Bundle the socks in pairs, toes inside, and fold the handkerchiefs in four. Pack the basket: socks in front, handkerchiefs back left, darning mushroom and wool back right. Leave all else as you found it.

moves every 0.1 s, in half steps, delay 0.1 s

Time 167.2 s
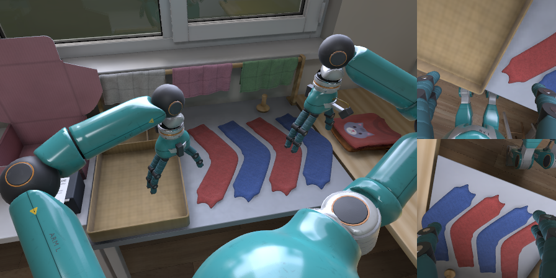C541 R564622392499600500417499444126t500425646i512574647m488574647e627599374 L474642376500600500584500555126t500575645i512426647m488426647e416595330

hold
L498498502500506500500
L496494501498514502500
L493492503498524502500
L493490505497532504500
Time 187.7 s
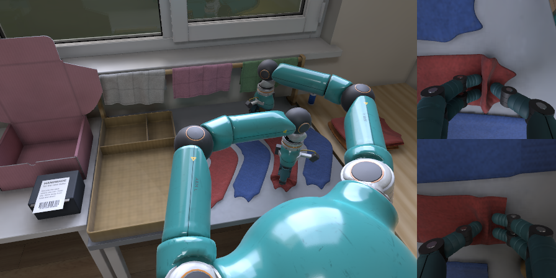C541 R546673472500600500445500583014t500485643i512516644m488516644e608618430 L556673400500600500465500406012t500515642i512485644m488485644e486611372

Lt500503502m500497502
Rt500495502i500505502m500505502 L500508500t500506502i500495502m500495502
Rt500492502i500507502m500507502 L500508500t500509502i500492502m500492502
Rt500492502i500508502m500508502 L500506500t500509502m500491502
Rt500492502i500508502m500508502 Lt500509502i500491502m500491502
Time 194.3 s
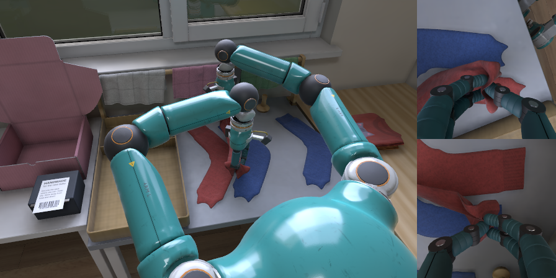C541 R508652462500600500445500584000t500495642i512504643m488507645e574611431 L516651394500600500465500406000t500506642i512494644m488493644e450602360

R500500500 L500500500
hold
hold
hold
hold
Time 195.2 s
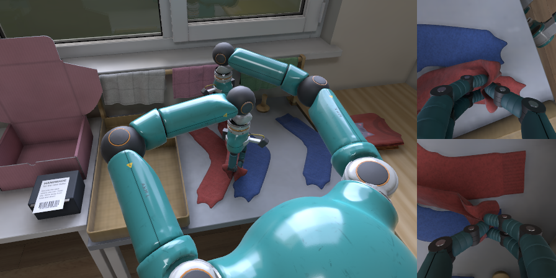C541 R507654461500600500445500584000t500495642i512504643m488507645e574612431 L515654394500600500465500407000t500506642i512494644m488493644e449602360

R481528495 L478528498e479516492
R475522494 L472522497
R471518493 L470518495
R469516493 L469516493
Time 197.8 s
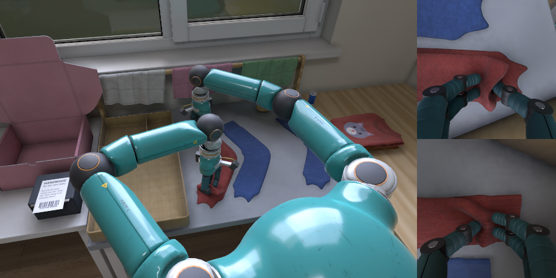C541 R487671458500600500444500583019t500481645i512517646m488517646e555621427 L496671390500600500465500406019t500519645i512483646m488483647e432613351

R497500504t500496500i500504500m500505500 L499500496t500504500i500496500m500496500
R497500504t500497500i500503500m500504500 L499500496m500497500
R497500504t500496500i500504500m500504500 L499500496t500504500i500496500m500496500
R497500504t500496500i500504500m500504500 L499500496i500496500m500496500
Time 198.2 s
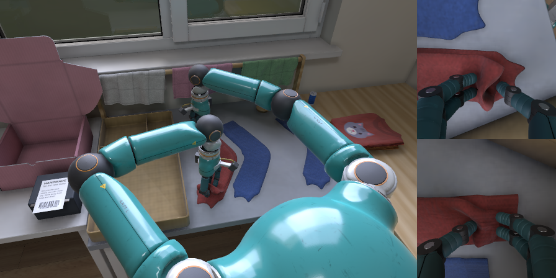C541 R487671459500600500444500583028t500477645i512522647m488522647e554621427 L496671389500600500465500406028t500523646i512478647m488478647e432613350

R497502504t500495500i500505500m500504500 L499500496t500504500i500495500m500495500
R497502504 L499500496
R499500504t500496500i500504500m500504500 L499502496t500504500i500496500m500495500
R497500504t500497500i500503500m500504500 Li500497500
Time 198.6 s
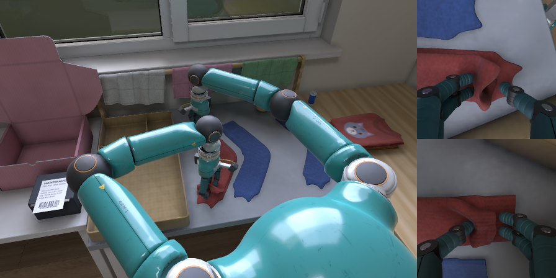C541 R486671460500600500444500583037t500472646i512526647m488526647e553621426 L496671388500600500465500407037t500527646i512474647m488474647e431613350

R497500504t500496500i500504500m500505500 L498500498t500505500i500495500m500495500
R497500504 L497500495
hold
R500498502 L500498498i500499500
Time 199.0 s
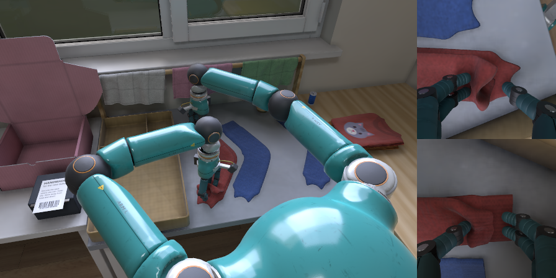C541 R486671461500600500444500583045t500469646i512530647m488531647e552621426 L495671387500600500465500406046t500532646i512469647m488469647e430613349

R500488500t500499500i500501500 L502488500
R500476500e501480496 L500474500
R500464500 L500464500
R500456500 L500458500
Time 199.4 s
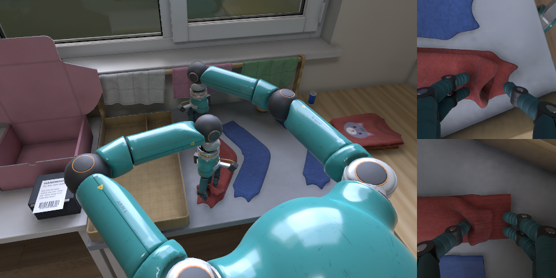C541 R486669461500600500444500583047t500467646i512531647m488532647e551619426 L495669387500600500465500406048t500533646i512468647m488468647e431612349

R500454500 L500454500
R500452500 L500452502
R500470500 L500470500
L500490500
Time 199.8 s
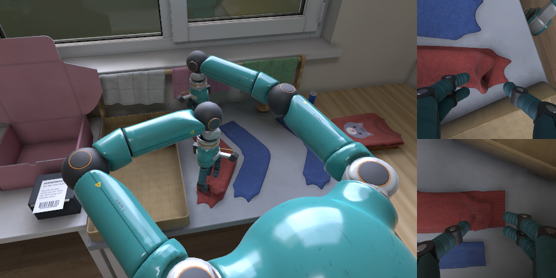C541 R486659461500600500444500583047t500467646i512532647m488532647e550614424 L495659387500600500465500406048t500533646i512468647m488468647e431607348

Le502490498
hold
hold
L500518500t500502500i500498500m500498500
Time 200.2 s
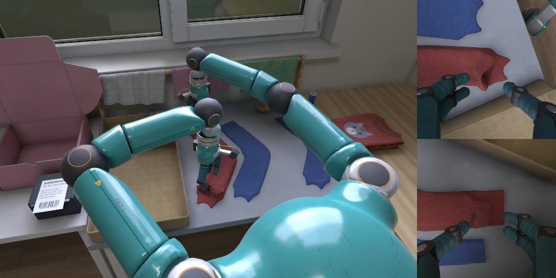C541 R486658461500600500444500583047t500467646i512532647m488532647e549613424 L495658387500600500464500407048t500533646i512468647m488468647e432605348

L502536502
L502544502
L502542502
L502540502
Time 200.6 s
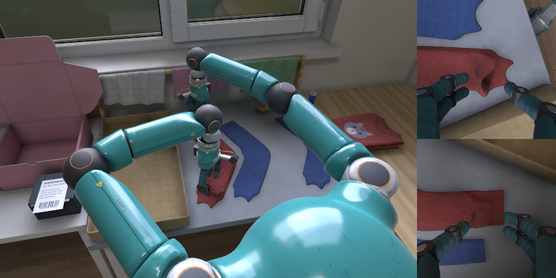C541 R486658461500600500444500583047t500467646i512532647m488532647e549613424 L495664388500600500465500406051t500534646i512467647m488467647e431608349

L501538504
L500524502
hold
hold
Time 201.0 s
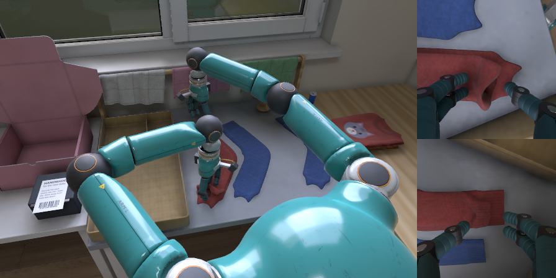C541 R486658461500600500444500583047t500467646i512532647m488532647e549613424 L496671388500600500465500407051t500535646i512467647m488466647e431613350

hold
L500500500
L500502500
L500504500
L500506500
L500506500
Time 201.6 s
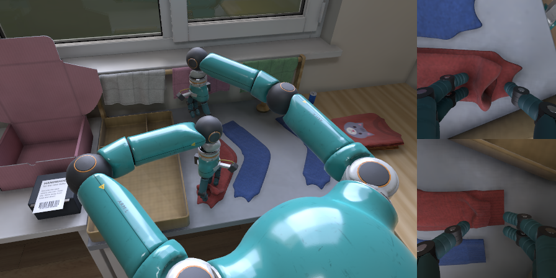C541 R486658461500600500444500583047t500467646i512532647m488532647e549613424 L496672388500600500465500406051t500535646i512467647m488466647e431613350

L500506500
L500508500
hold
Li500499500
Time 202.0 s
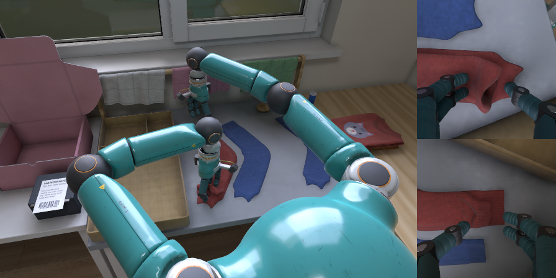C541 R486657461500600500444500583047t500467646i512532647m488532647e549613424 L496672388500600501465501407051t500535646i512467647m488467647e431614350

Lm500499500
hold
hold
Li500498500
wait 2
L500506500t500497499i500501500m500501500
L500506502t500491498i500506499m500506499
L501506504t500495500i500504501m500504501
L501506504t500499500i500501500m500501500
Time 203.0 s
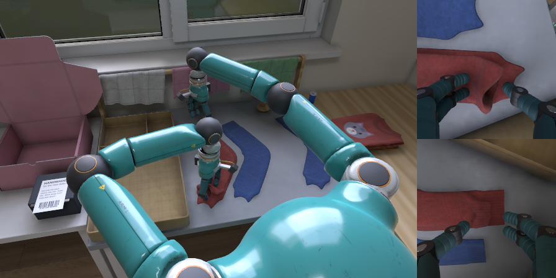C541 R486658461500600500444500583047t500467646i512532647m488532647e549613424 L496673389500600501465501406044t500530645i512469646m488469646e431614350

L502506502t500492498i500507499m500507499
L501506504t500498501i500502501m500502501
L501506504t500497501i500503501m500503501
L502506502t500500501i500502501m500503501
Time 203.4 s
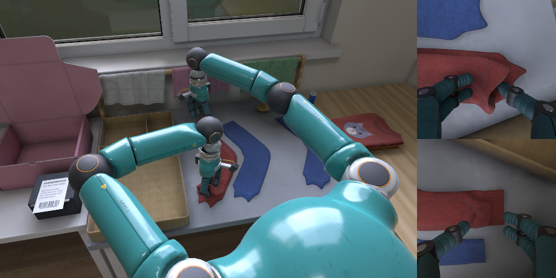C541 R486658461500600500444500583047t500467646i512532647m488532647e549613424 L496673390500600501465501406035t500525645i512474645m488473646e432614351

L501506504t500496500i500503501m500503501
Li500503501m500503501
L501506504t500495500i500503501m500503501
L501508504i500504501m500504501
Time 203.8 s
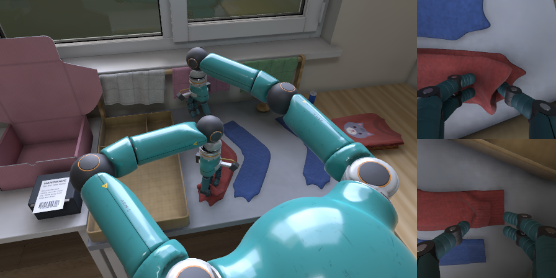C541 R486658461500600500444500583047t500467646i512532647m488532647e549613424 L497673391500600501465501406029t500523645i512477646m488477646e432614351

L501508504t500496500i500504500m500504500
L499506504t500496500i500504500m500504500
L500506502t500496500i500504500m500504500
L502506502t500496500
